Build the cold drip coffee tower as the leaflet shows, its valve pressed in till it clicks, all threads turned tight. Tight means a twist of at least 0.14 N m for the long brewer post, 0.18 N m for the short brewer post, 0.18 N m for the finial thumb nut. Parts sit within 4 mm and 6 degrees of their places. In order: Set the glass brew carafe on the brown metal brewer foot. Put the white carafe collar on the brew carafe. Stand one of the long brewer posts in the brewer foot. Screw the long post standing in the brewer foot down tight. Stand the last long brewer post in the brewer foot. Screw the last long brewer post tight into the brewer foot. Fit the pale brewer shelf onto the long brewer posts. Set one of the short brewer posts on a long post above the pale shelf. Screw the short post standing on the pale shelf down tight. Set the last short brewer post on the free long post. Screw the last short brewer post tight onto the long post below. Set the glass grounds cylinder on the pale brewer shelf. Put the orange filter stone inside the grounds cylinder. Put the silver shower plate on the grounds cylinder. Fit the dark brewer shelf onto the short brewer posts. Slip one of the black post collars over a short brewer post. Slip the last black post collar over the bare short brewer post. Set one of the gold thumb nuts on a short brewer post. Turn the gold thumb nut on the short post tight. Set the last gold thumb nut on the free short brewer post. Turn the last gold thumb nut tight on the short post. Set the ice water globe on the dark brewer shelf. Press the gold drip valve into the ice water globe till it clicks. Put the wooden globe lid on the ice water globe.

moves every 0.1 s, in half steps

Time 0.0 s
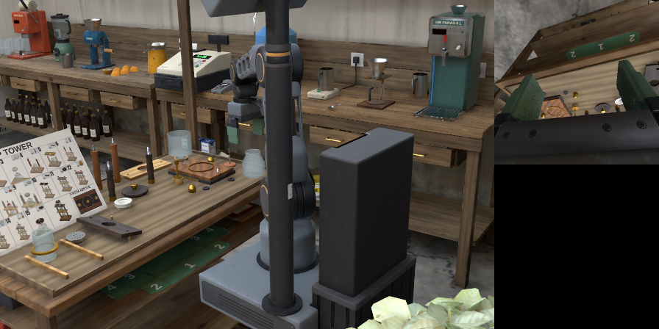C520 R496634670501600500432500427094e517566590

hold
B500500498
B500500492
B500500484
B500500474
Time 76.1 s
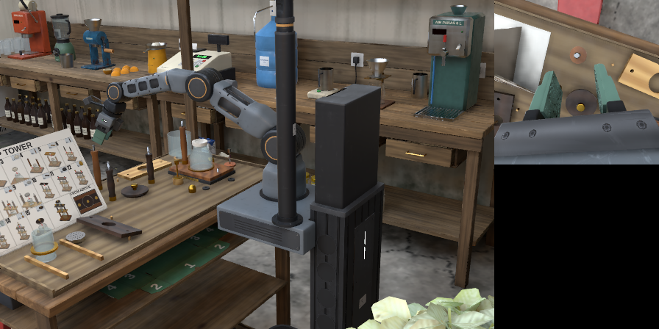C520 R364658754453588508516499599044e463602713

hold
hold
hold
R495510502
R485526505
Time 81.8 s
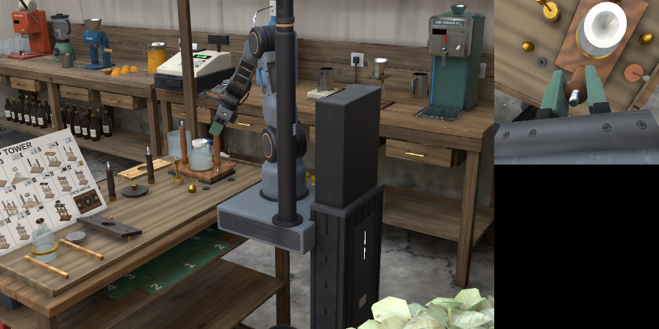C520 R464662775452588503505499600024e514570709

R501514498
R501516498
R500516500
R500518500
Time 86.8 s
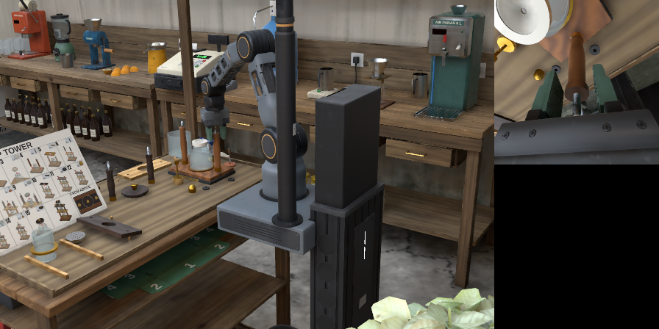C520 R466667775500600500593500536040e504573714

hold
R502502501500512500500
R500500500500528500500
R500500500500560500500
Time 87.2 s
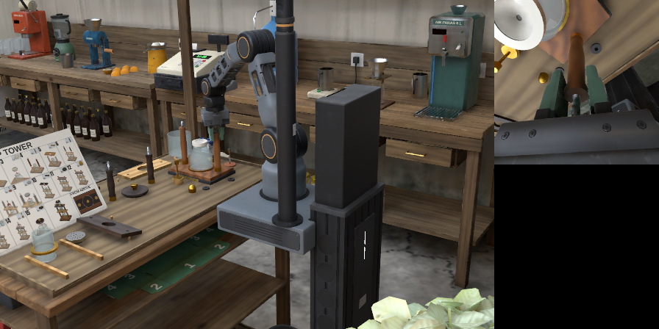C520 R466668775500600500596500527026e504573714

R500500500500592500500
R500500500500610500500
R500500500500614500500
R500500500500612500500
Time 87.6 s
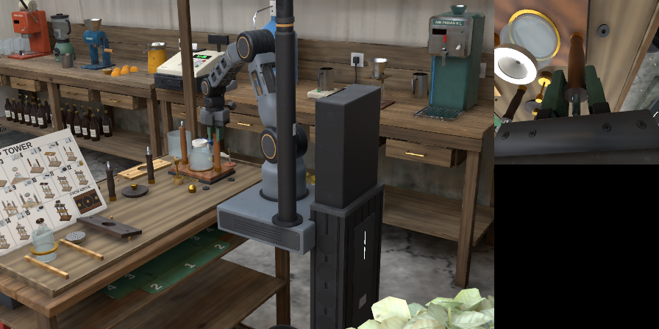C520 R466668775500600500584500446023e504573714

R502498501500614500500
R502498501500614500500
R502498501500614500500
R503498499500612500500
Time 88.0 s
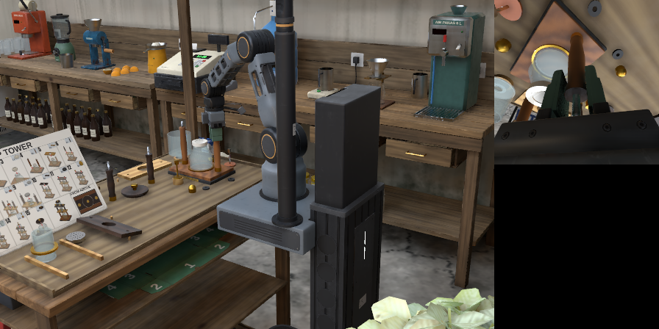C520 R466668775500600500517500401023e504573714

R503498499499612502500
R503498499499614502500
R501498498497614501500
R501498498497614501500
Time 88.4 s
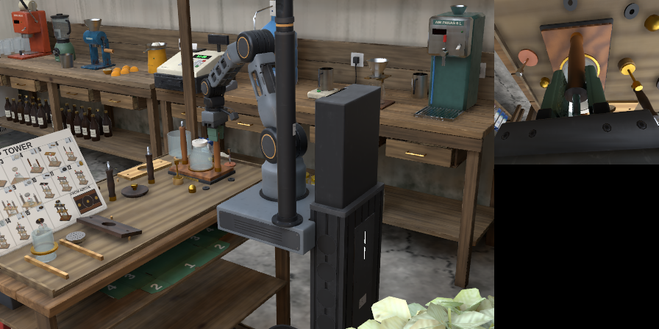C520 R466668775500600501439501421023e504573714

R501498498499612502500
R501498498499612502500
R501498498499614502500
R501498498499614502500
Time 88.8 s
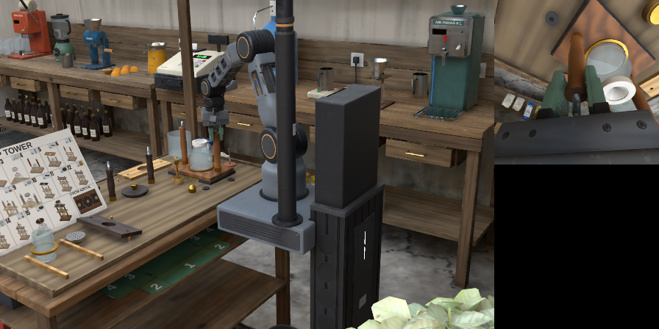C520 R466668775501600501400501491023e504573714

R501498498499612502500
R501498498499614502500
R501498498499614502500
R501498498499614502500
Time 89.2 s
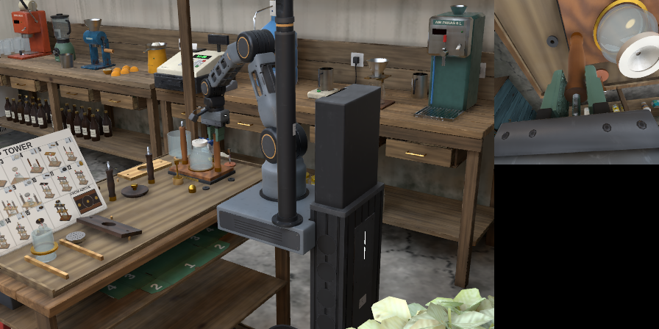C520 R466668775501600500426500567023e504573714

R499498497499614502500
R499498497499614502500
R499498497499612502500
R498498499499612502500
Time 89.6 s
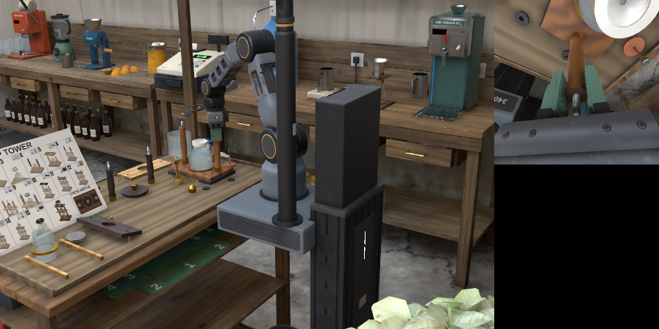C520 R466668775501600500500500600023e504573714

R498498499499614502500
R498498499499614502500
R500498500501606503500
R500498500501568503500
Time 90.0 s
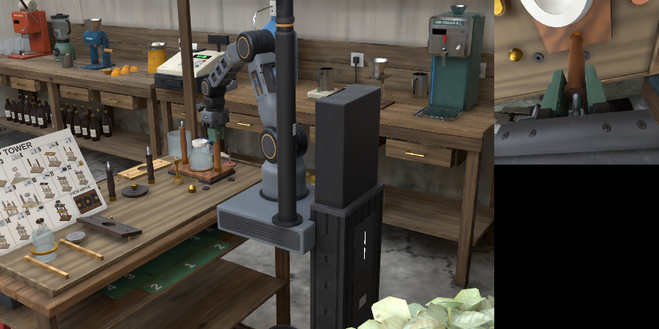C520 R466668775500600500570500572023e504573714

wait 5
R500496500
hold
hold
R500494500500500500510
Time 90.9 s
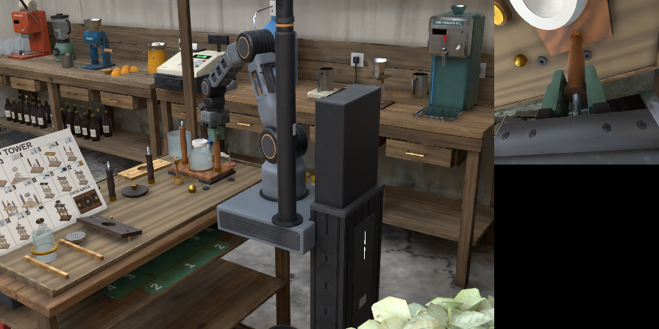C520 R466668775500600500573500569023e504573714

R500494500500498500500
R500496500501488503500
R500496500501474503500
R501498498500440500500
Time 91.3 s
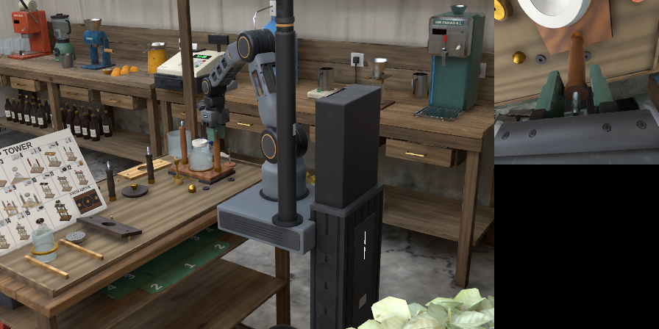C520 R466667775499600500566500575033e505573714

R500500500501406498500
R500500500501390498500
R500502500500388500500
R500502500500388500500
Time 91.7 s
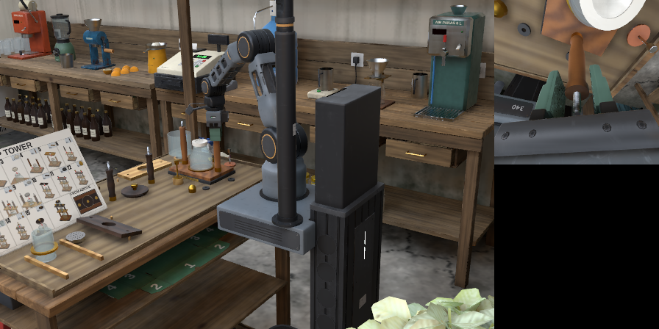C520 R466667775500600500498500600033e505573714

R500500500500388500500
R500500500500386500500
R500500500500386500500
R500500500502388501500
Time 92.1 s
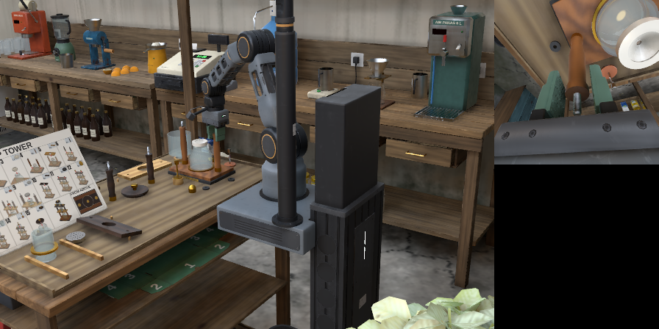C520 R466667775500600500425500566033e505573714

R500498500502386501500
R500500500500386500500
R500500500500386500500
R500500500500388500500
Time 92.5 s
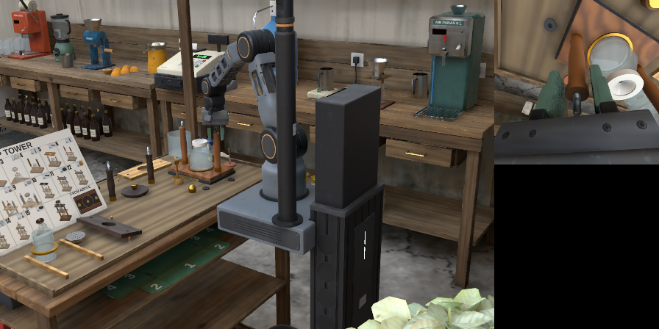C520 R466667775500600500401500489033e505573714

R500500500503388499500
R500500500503386499500
R500500500500386500500
R500500500500388500500
